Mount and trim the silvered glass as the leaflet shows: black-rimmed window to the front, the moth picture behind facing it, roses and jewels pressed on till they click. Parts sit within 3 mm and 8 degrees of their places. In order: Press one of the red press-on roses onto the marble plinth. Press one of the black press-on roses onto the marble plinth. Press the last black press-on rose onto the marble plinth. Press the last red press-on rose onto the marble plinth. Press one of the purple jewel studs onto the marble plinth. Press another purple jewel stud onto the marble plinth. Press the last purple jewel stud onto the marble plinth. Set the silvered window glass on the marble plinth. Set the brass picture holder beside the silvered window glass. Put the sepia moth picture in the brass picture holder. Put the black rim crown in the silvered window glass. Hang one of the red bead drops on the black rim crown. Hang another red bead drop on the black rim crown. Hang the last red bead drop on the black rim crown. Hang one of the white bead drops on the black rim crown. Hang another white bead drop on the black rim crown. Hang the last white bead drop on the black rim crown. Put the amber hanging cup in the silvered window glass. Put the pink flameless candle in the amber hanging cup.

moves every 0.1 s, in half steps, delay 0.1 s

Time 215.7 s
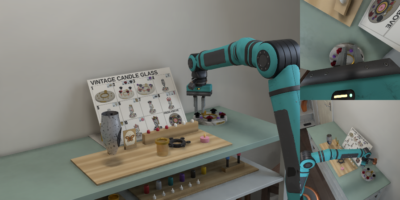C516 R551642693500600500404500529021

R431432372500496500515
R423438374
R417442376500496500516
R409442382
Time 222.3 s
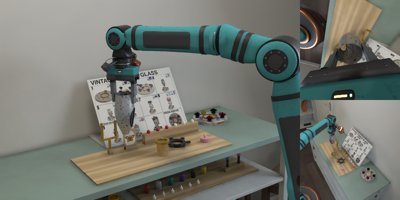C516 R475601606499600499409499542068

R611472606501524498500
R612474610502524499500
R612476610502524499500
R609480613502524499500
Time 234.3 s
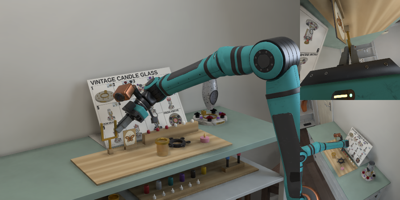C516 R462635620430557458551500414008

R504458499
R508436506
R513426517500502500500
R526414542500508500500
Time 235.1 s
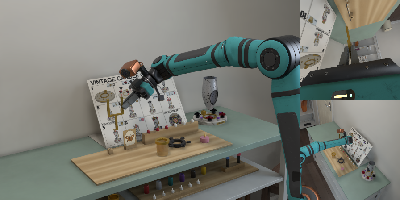C516 R470613633427557463545500411008

R595432602500510500500
R603442602500508500500
R611450600
R614458597
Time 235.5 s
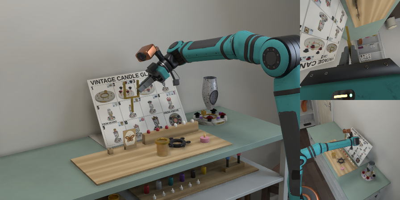C516 R487602651425557467540500408008

R616464596
R617472598
R617476600
R616482602500498500500
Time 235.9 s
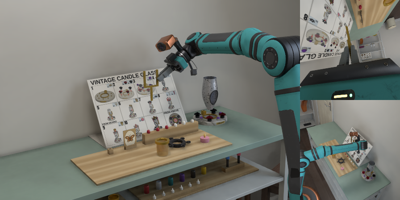C516 R507596669425557468540500408008

R614486603500496500500
R611494606500494500500
R608498611
R601506615500496500500
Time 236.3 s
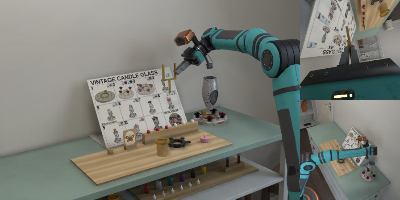C516 R527593687425557466542500409008

R596512620500494500500
R587522623
R581534625500494500500
R577550618500494500500
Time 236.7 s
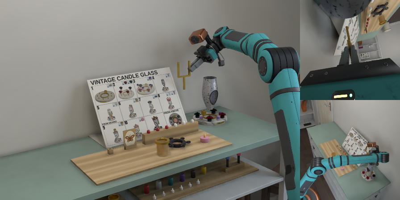C516 R544596709426557464544500410008

R575568606500492500500
R576584576500492500500
R575594545500490500500
R566590515500490500500
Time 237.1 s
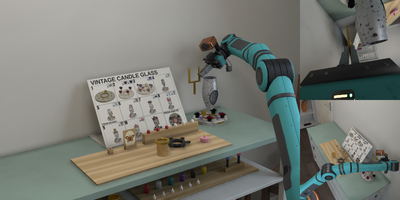C516 R558609727428557460548500412008

R553580496500492500500
R533560491501494498500
R518540491501496498500
R507520494
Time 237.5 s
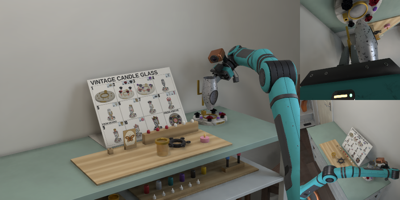C516 R567622727430557457552500415008

hold
hold
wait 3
R497496497
R495496497
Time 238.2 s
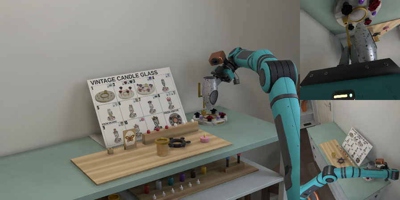C516 R567624727431558457553500415008

hold
hold
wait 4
R499506502490500503500
R500514508481500505500
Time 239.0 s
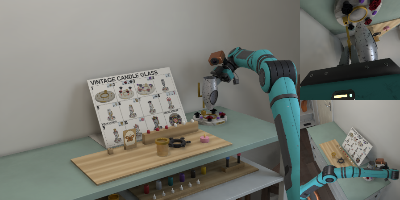C516 R567624727431558457553500415008

R502522514475500507500
R504522513475500507500
R502516506483500505500
R501510502490500503500
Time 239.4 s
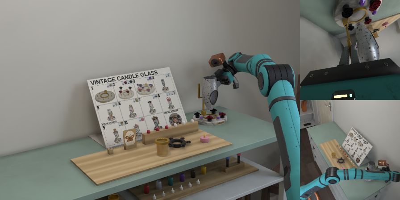C516 R567628729429549450553491416008

R500502500
R501500504
R502500506
R502500506502500499500
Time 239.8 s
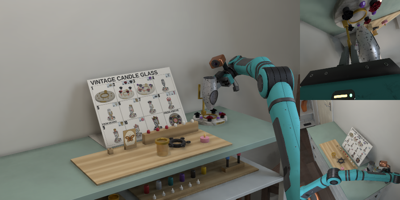C516 R568629730428546448553488416008

R499496496510500497500
R498494486519500495500
R496492478527500492500
R495492476527500492500
